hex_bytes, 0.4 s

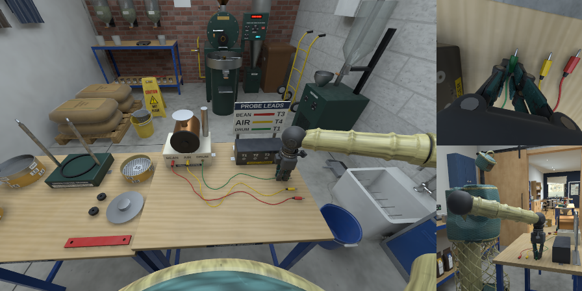R 298 617 488, 5 100 0, -9 0 -100, 12. Base. Camera 636, 0 66 75, 100 0 0

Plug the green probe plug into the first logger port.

78981C66E82280957BFFF800800800
